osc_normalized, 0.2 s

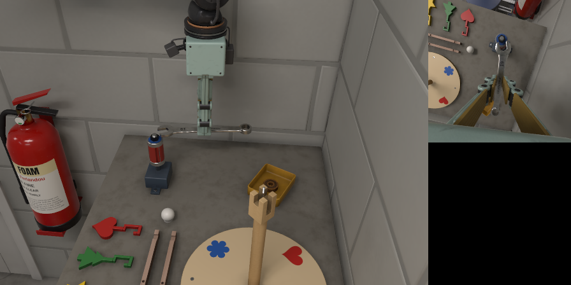R 812 427 177, -3 0 -100, -14 99 0, 19. Base. Camera 925 -375 756, -9 78 -62, 99 11 0

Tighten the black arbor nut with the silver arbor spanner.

[0.041, -0.007, 0.047, 0.009, -0.002, 0.150, 1.00, 0.000, 0.000, 0.000]
